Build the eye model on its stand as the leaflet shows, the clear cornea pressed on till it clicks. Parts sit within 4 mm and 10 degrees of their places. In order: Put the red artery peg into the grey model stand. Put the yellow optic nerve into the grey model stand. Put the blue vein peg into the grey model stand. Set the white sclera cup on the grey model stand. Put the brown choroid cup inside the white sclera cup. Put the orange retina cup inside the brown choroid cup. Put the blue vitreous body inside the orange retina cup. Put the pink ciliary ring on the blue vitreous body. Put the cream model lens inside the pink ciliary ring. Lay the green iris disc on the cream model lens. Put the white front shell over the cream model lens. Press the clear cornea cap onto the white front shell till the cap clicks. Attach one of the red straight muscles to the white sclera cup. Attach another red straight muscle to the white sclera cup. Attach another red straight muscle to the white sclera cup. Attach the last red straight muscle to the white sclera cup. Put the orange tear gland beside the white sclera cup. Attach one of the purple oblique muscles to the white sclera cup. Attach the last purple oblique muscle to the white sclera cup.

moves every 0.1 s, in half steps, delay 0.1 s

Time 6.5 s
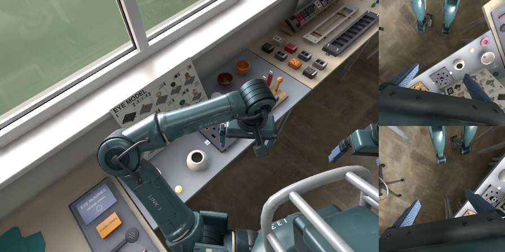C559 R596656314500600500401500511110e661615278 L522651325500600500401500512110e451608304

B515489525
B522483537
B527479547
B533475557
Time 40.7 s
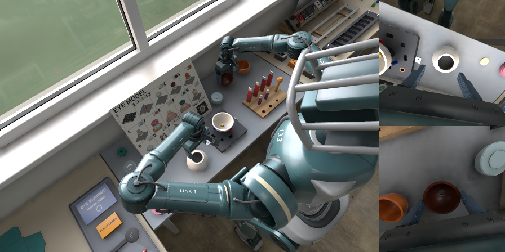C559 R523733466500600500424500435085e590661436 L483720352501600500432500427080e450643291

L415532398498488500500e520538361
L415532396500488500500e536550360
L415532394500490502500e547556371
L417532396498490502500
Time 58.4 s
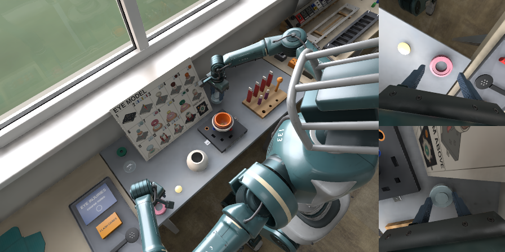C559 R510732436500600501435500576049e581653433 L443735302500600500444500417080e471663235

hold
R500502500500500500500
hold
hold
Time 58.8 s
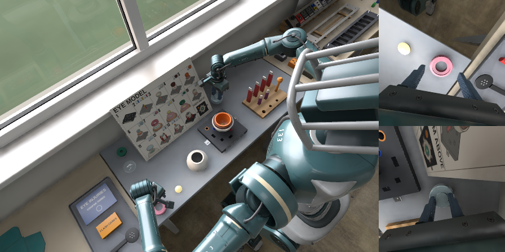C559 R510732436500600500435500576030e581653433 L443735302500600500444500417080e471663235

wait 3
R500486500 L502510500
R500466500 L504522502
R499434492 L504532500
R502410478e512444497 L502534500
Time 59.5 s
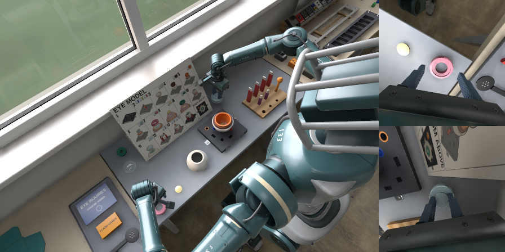C559 R510729436500600500435500576030e582652433 L443737303501600499444500417080e471663236

R503402449 L500530500
R506404423 L500520500500500502473
R510424399 L500510500
R511444386
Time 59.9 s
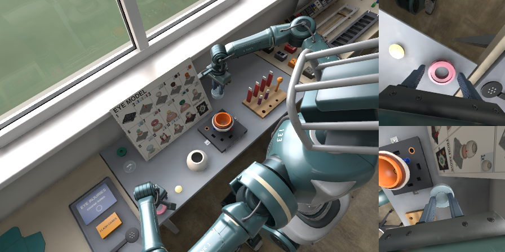C559 R510710426500600501435500576030e584640432 L444743303500600499444500417080e469662237

R511464384 L500500500
R511474388
R509490405e478474478
R507508425
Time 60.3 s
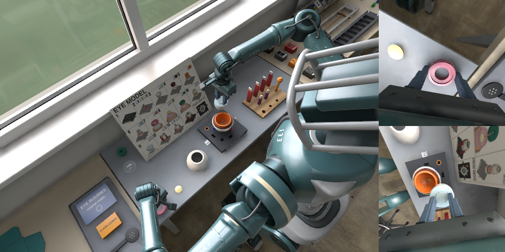C559 R513701403500600501435500576030e582632428 L444743303500600499444499417060e469662237

R504532455
R502548480
R502546496
R502532500
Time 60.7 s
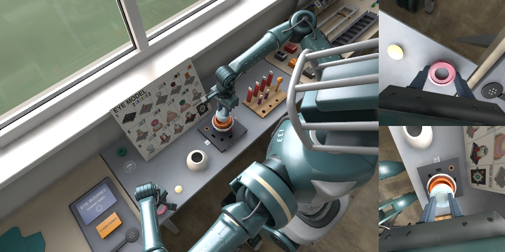C559 R513706392500600501435500576030e578632426 L444743303500600499444499417059e469662237

R500516500
hold
hold
hold
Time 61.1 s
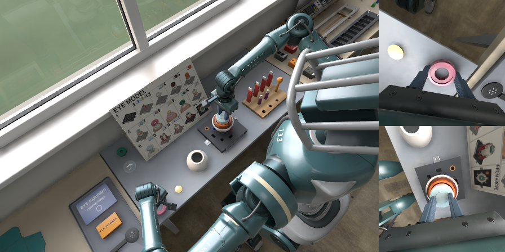C559 R514711392500600500435500576030e577634426 L444743303500600499444499417059e469662237

R500502502
R500506502
R500508502
R498508500
R498510500
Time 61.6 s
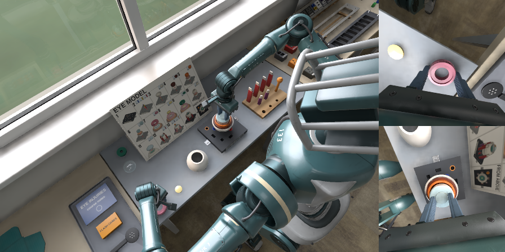C559 R514712392500600500435500576030e577635426 L444743303500600499444499417059e469662237

R500510500
R500508500
R500508498
R500510500
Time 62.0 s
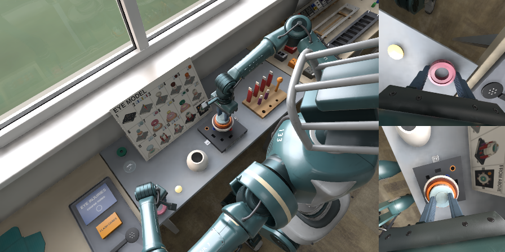C559 R513714392500600500435500576030e576636426 L444743303500600499444499417059e469662237

R502510500
R502508500
R500508500
R500508500
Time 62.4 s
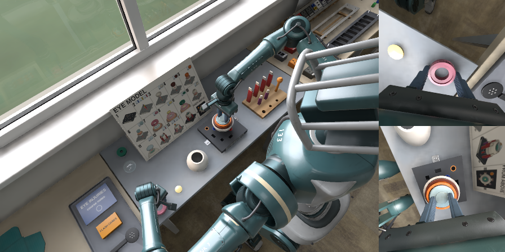C559 R514716392500600500435500576030e576637427 L444743303500600499444499417059e469662237

hold
hold
R500502500500500500511
hold
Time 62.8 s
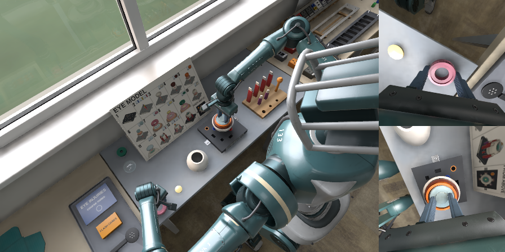C559 R513717392500600501435500576030e576637427 L444743303500600500444499417059e469662237

hold
hold
R500500500 L500498500
R500486500 L502484502
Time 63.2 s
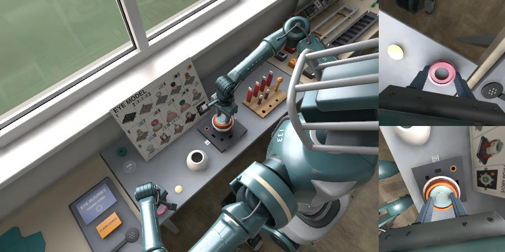C559 R514717392500600501435499576041e576637427 L444743303500600499444499417059e469662237

R500470502500502500500 L507468509
R507460507500520500500 L525454532
R514458515500540498500 L546448558
R520462524500558498500e530466503 L564452582
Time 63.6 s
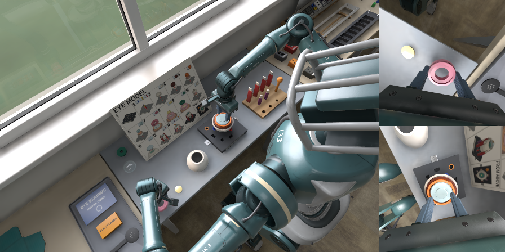C559 R514711393500600501442500582041e577635427 L447736307500600500444499417059e469662237

R527470533500570500500e539468506 L574462597
R530482535500576500500e541474508 L578468601
R532490535500576498500e539480508 L580468601502500498500
R529494533500576498500e535482507 L580468601
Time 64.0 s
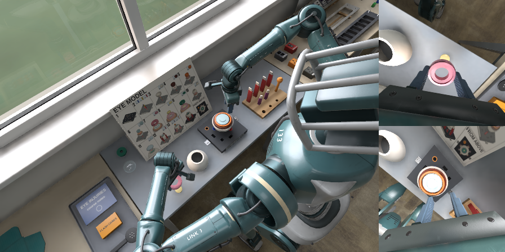C559 R520705400500600500490500599041e585628428 L463728327499600499444499417059e459658251

R529498531500576500500e533484505 L581468603
R527500529500578500500e532484503 L581470603
R527502529500578500500 L581468603e484462638
R527502529500576498500 L580468601
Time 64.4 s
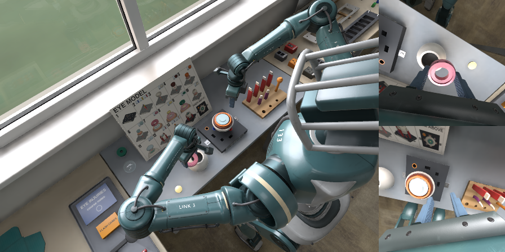C559 R526705406500600500544500590041e593625429 L480722348500600499444499417059e450651278

R525502530500576498500 L583468602
R525504530500578498500 L583470602
R527504527500578500500 L580468601e537478629
R527506527500576500500 L578470597e546478618
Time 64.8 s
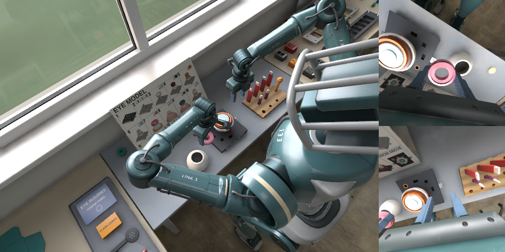C559 R532706413500600500585500552041e598622429 L497715369500600499444499417059e452645307

R527504529502576498500e529502507 L573474591e550484604
R527504531500576498500e531510511 L562488578e547494586
R527506531500576498500e538520516 L548504562
R527506533500578500500e540524516 L530516537
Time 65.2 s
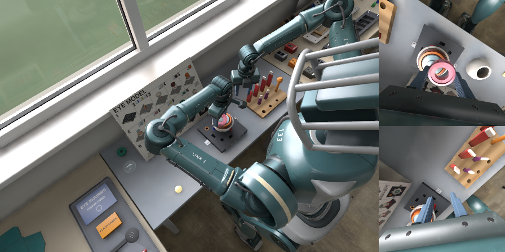C559 R538706419500600500600500499041e605622431 L512711387500600499444499417059e462642330

R529506533500578500500e542526516 L514522519
R532504535502572498500e539518510 L503516506
R532506535502568498500e537524510
R530506535500558498500e537522508
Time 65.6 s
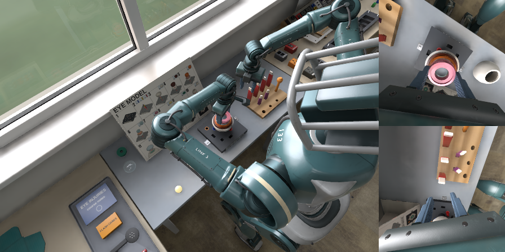C559 R544708426500600500585500448041e614627434 L515715391500600500444500417059e466644336

R527504531500548500500
R523504526500530500500
R518502518500514500500
R511502511
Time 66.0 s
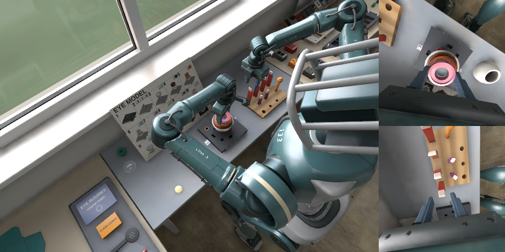C559 R549709432500600500566500425041e621630435 L515714390500600500444500417059e466644336

hold
hold
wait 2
L498504502
L498506502
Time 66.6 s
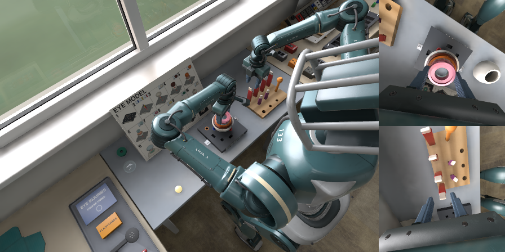C559 R550709433500600500565500424041e622631435 L515714390500600500444500417059e466644336

L500510500
L500510500
L500512500
L500510500
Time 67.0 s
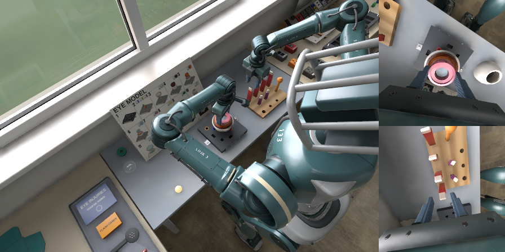C559 R550709433500600500566500424041e622631435 L514716391500600500444500417059e466645336

hold
hold
L500502500500500500515
hold
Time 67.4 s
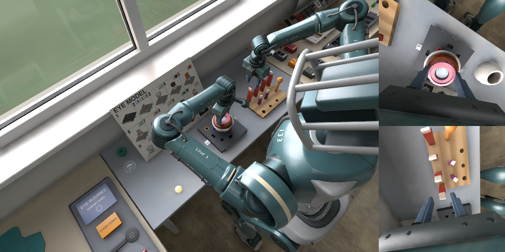C559 R550709433500600500566500425041e622631435 L514717391500600500444500417059e466645336

hold
hold
L500496500
L500482500
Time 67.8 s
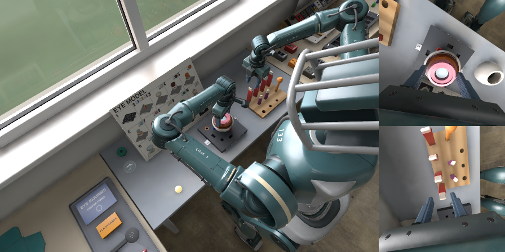C559 R550709433500600500566500425041e622631435 L514717391500600500444500417074e466645336

L498466498
L493450489
L481442474500500500471
L460458446
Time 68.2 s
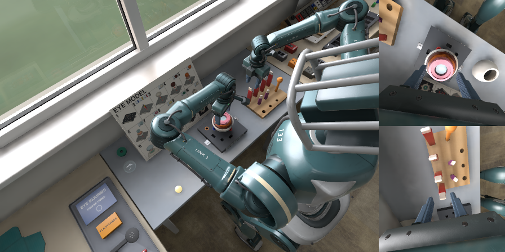C559 R550709433500600500566500425041e622631435 L514711390500600500444500417074e465642334

L444484419
L430512402e449504393
L427528397e454514384
L427536395e461524375
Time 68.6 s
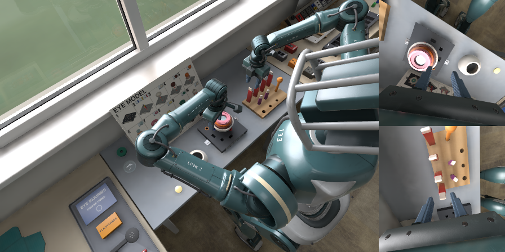C559 R550709433500600500566500425041e622631435 L503707375500600500444500417045e456640317

L427540395e471528366
L425542395
L427538397
L427540395
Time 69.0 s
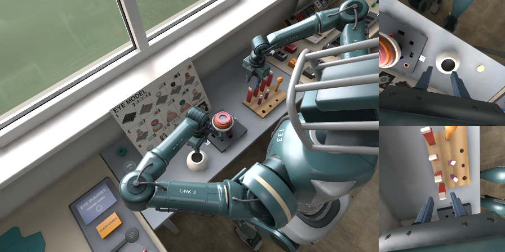C559 R550709433500600500566500425041e622631435 L487715353500600501444501417045e450646289

L427542397
L430546402
L437552410
L451556431
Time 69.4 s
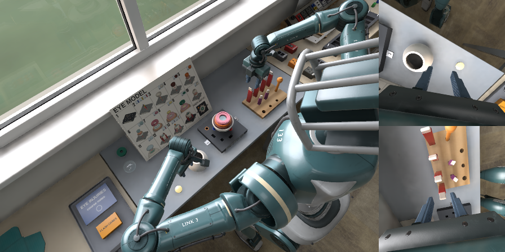C559 R550709433500600500566500425041e622631435 L473723332501600500444501417045e455655260

L467556453
L482546476
L493532491
L498518498
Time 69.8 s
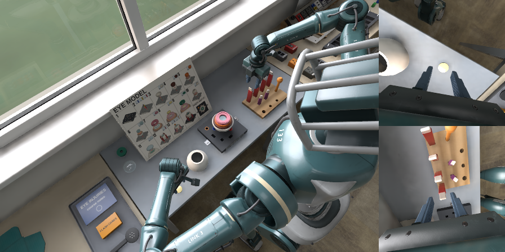C559 R550709433500600500566500424041e622631435 L465735321500600500444500417045e461660248

hold
L500500500
hold
L498502500
L496514500
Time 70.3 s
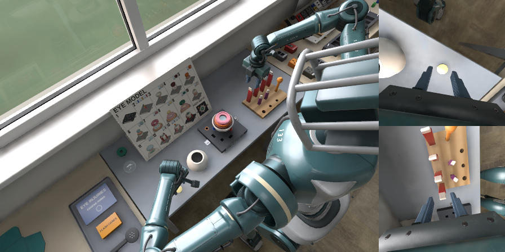C559 R550709433500600500566500425041e622631435 L465737320500600500444500417045e460660249

L494526499
L494530499
L496526500
L500516500
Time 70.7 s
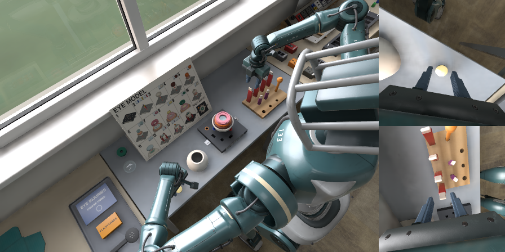C559 R550709433500600500566500425041e622631435 L463742320500600500444500417045e460660250

hold
hold
L500498502500500500474
hold
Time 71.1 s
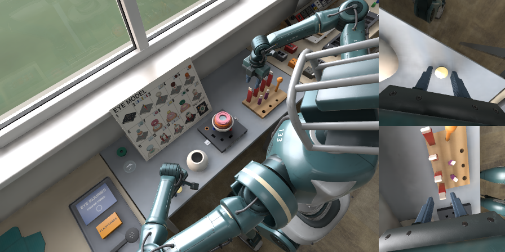C559 R550709433500600500566500425041e622631435 L464743320500600500444500417045e459660251

L500500500
hold
hold
hold
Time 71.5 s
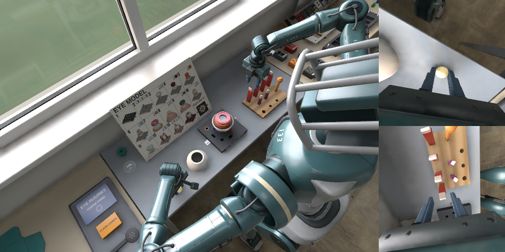C559 R550709433500600500566500425041e622631435 L464743320500600500444500417030e459660251

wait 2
L500484502
L507466509
L523448534
Re500500500 L544440562e468476561
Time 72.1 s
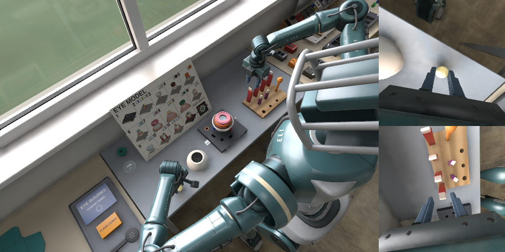C559 R550709433500600500566500425041e622631435 L465738322500600500444500417030e459660250

L561444586
L570450600
L577454605
L577454607e480462643
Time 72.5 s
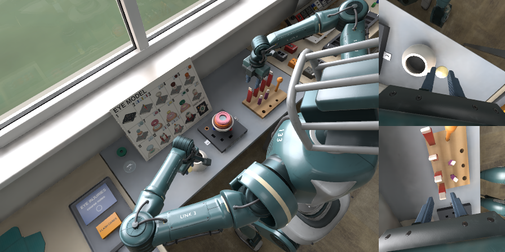C559 R550709433500600500566500424041e622631435 L478727340500600499444499417030e452655269

L577456607e497460647
L575456605
L577456603
L577456603
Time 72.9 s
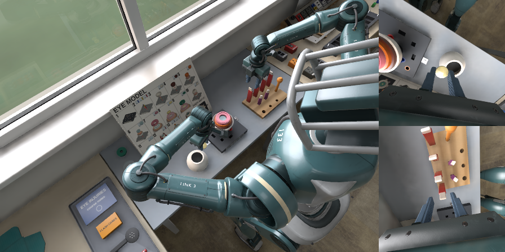C559 R550709433500600500566500425041e622631435 L494718362500600499444499417030e450647299

L575456603
L570462596e551476606
L560476582
L549492567
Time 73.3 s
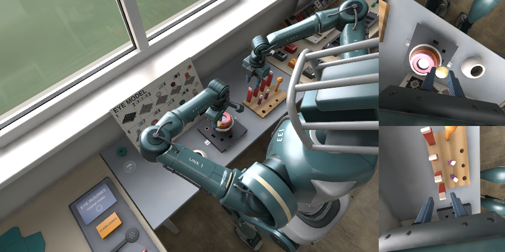C559 R550709433500600500566500425041e622631435 L509709383500600499444499417030e459642324

L530510543
L514520523
L505516506
L500506500
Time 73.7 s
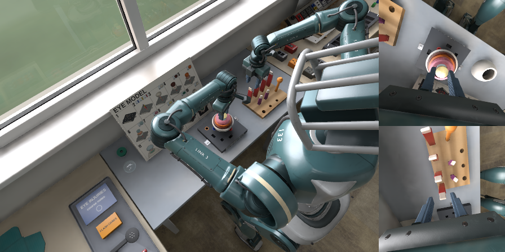C559 R550709433500600500566500425041e622631435 L515711391500600499444499417030e466643335

hold
hold
L500502500
L498504502
L496508502
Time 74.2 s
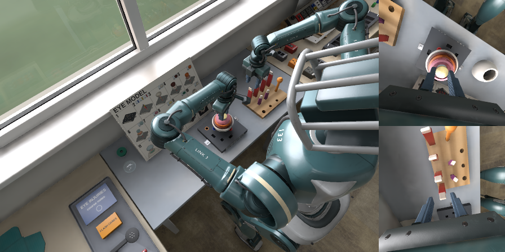C559 R550709433500600500566500425041e622631435 L515712390500600500444500417030e466643335

L496510502
L498510500
L500506500
hold
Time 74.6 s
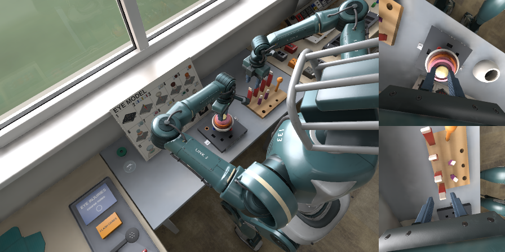C559 R550709433500600500566500424041e622631435 L514714391500600500444500417030e466644335

hold
L500500500500500500512
hold
hold
hold
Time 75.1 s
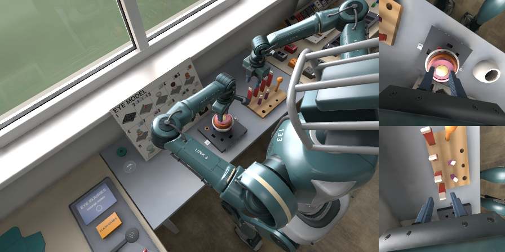C559 R550709433500600500566500424041e622631435 L514714391500600500444500417040e466644336

hold
hold
L500484498
L493468495500498500521
L472464483498490498500
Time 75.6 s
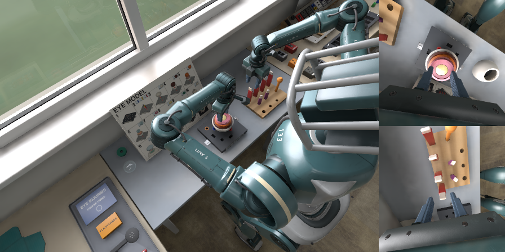C559 R550709433500600500566500425041e622631435 L514712391500600500444500417042e465644335

L444474467498480496500
L416492448497466492500e454498418
L397508436497454490500e447508395
L389518431495446488500e450518382
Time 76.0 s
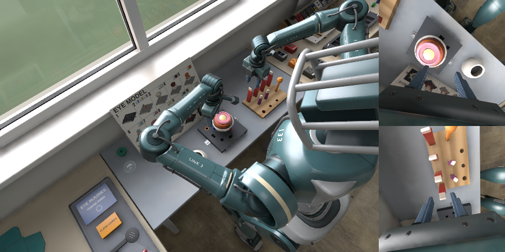C559 R550709433500600500566500425041e622631435 L501708383504600498460500408063e459642324

L386522429495440486500e460524379
L389522431499436486500
L389522431501432486500
L389520431501428486500
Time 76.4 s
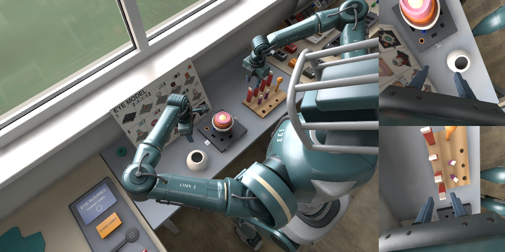C559 R550709433500600500566500425041e622631435 L477712368515599501504500400063e450647299

L387520433503426486500
L387520435507426485500
L383520435509424487500e517520408
L381520437509424489500e520516420
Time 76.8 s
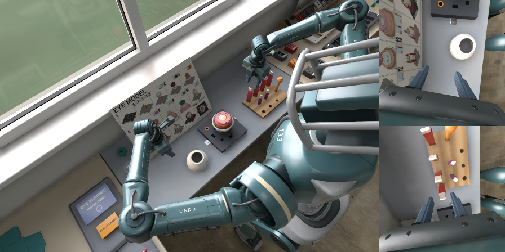C559 R550709433500600500566500425041e622631435 L453716354522597514555500417063e450653275

L380520444511426491500e520516436
L373524454513426493500e514514458
L371524473514430495500
L370524507512434497500
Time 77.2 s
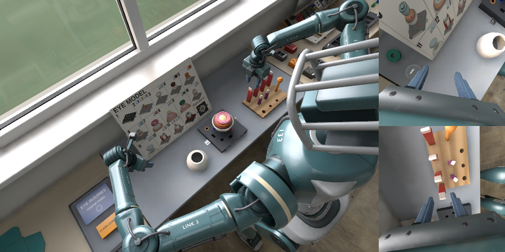C559 R550709433500600500566500424041e622631435 L427721343516593533591500458063e454656261

L374524543512438497500
L389526573512444499500
L408530588512452501500
L434538583508462503500
